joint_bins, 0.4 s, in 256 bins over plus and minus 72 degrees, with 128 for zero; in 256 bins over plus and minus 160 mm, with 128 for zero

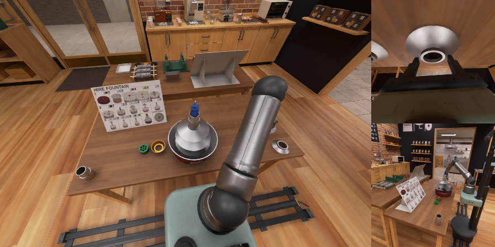R joints 34 52 -17 88 -23 19 -119, 470 -532 37, 7 -53 -85, 99 13 0, 73. Torso joints 445. Base. Camera 8 138 711, 63 -10 -77, -16 -99 0

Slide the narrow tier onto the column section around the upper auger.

128 126 128 128 128 129 127 119 128 128 128 128
